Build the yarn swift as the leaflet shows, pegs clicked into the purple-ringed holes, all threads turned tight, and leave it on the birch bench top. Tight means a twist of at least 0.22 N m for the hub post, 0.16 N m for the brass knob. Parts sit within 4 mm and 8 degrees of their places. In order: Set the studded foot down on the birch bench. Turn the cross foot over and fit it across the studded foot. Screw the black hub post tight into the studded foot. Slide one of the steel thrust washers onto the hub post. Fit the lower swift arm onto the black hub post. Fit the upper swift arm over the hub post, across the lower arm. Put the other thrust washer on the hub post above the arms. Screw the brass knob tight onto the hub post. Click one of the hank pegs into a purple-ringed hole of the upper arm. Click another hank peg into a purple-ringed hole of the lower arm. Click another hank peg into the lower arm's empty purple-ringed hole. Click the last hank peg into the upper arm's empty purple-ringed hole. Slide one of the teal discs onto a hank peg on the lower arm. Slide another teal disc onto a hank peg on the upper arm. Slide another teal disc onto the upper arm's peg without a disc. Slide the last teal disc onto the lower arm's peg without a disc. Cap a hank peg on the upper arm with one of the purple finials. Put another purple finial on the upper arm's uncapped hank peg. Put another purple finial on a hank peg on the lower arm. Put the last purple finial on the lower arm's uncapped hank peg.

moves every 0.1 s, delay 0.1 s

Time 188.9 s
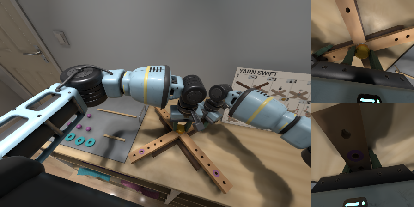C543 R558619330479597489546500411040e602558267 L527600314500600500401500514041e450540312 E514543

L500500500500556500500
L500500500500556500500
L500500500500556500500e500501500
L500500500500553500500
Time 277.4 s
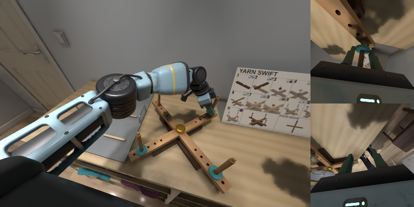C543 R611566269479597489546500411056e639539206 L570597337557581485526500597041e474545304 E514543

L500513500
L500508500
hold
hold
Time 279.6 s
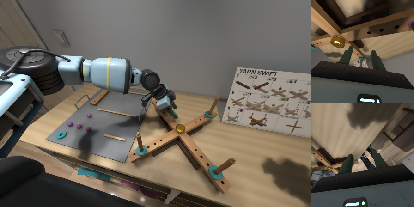C543 R611566269478597489546500411056e639540206 L522595334557582496507500600053e420529312 E514543

L443503493500493501500e449495481
L443504494499493502500e451496478
L443504494499493502500e453499475
L443505494500493501500e453503471
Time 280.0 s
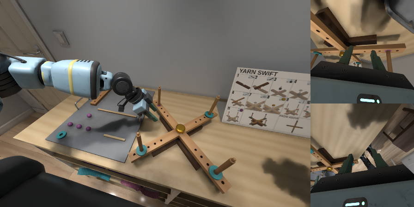C543 R611567270478597489546500411056e639540206 L494596331556583503496500600053e392527301 E514543

L443506493500493501500e453507467
L443504494499494501500e457510465
L443504494499494502500
L444504494500493502500
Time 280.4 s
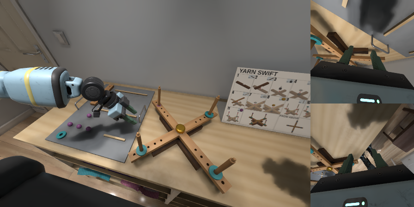C543 R611566270478597489546500411056e639539206 L469598328555583508486500599053e372531286 E514543

L443505494500493501500
L443504494500493501500
L442505494499493502500
L443504494499493502500
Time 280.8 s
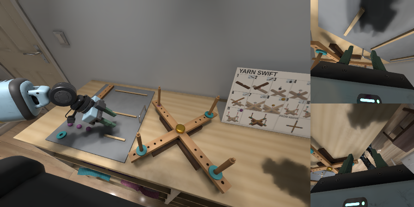C543 R611567270478597489546500411056e639540206 L448600326553584513476500597053e361538271 E514543

L443504494499493501500
L443505494500493501500
L442505493500493501500
L443504493499493502500
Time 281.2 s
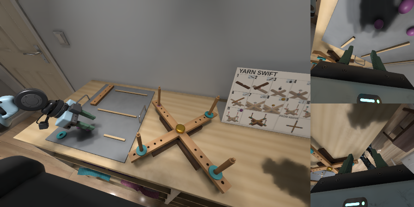C543 R611567270478597489546500411056e639540206 L423601323550585518466500594053e353548250 E514543

L443504494499493502500e498516467
L444504494499493501500e500515472
L447504495499493501500e501513477
L453504495500494501500
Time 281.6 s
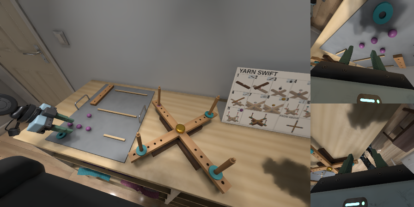C543 R611566269478597489546500411056e639539206 L395603320546586522455501589053e351556232 E514543

L466503496500496501500
L480501498
L491501500499499501500
hold
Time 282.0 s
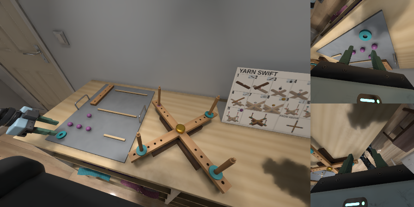C543 R611566269478597489546500411056e639539206 L382604319544586525451500587053e352557229 E514543

L500500500
hold
hold
L501510500
L501520500501499500500
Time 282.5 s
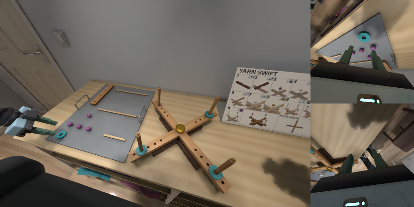C543 R611566269479597489546500411056e639539206 L382604319544587524451500587053e352557229 E514543

L500523500
L500521499e501505500
L500519500
L500516500
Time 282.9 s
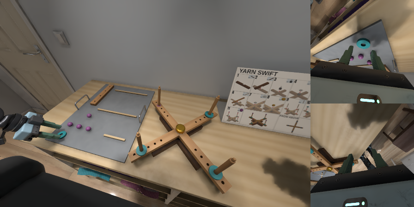C543 R611566270479597489546500411056e639539206 L382614319543586525450500587053e352558229 E514543

L500510500
hold
hold
L500501500500500500460
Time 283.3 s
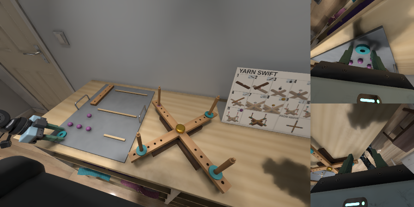C543 R611566270478597489546500411056e639540206 L382617319544586525450500587053e352558229 E514543

L500501500500500500460
L500501500500500500460
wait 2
L499501501500500500460
L499501501500500500490
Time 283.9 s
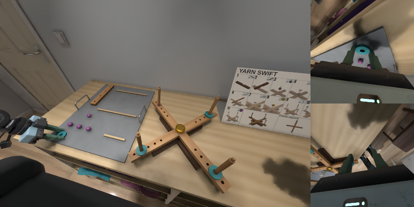C543 R611566270478597489546500411056e639540206 L382617319544586525450500587041e352558229 E514543

L500501501500500501490
L500501500500500501490
hold
hold
hold
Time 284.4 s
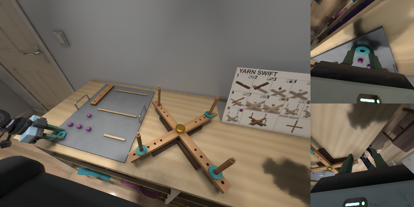C543 R611566269478597489546500411056e639540206 L382617319544586525450500587041e352557230 E514543

hold
L506488502500501500500
L514475505500503500500
L530472511500506500500
L545477516500509500500e499489529
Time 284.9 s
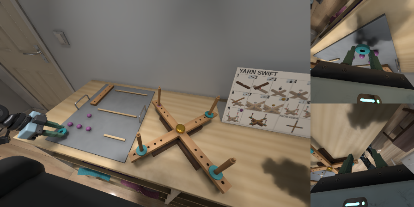C543 R611566270479597489546500411056e639540206 L389609321545586523454500589041e351555233 E514543

L552479519500510500500e501488537
L553479519500511500500
L551478518501510500500
L551480517501510500500
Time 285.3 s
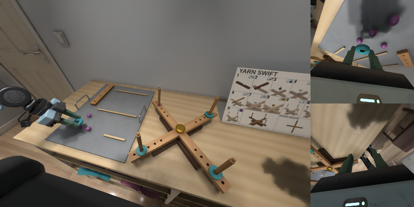C543 R611566269479597489546500411056e639539206 L411600329547587516468500595041e353548250 E514543

L552479518500510499500
L552479519500510499500
L551479518500510500500
L551479518500510500500e526474544
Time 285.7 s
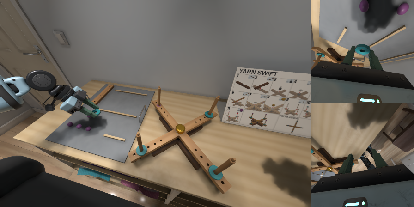C543 R611566269479597489546500411056e639539206 L433592336549587509483500599041e360538270 E514543

L551478518500510500500e530474543
L551478518501510500500e534476541
L551480518501510499500e537478538
L550479518500510499500e540482536
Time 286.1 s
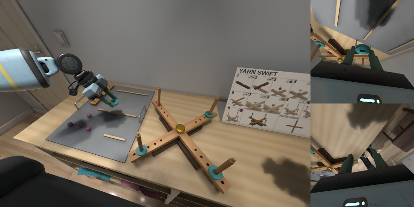C543 R611566270479597489546500411056e639540206 L455582344550586501498500600041e375527288 E514543

L551479518500510500500
L551479518501510500500
L551480518501510500500
L550480518500510500500
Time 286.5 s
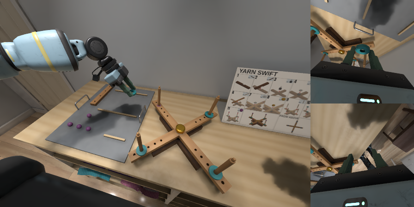C543 R611566269479597489546500411056e639539206 L478573352550587494513500599041e395522302 E514543

L546481516500509500500e550492520
L539484514500508500500e546492514
L528487510501505499500e534495510
L516493505501503499500e519500506
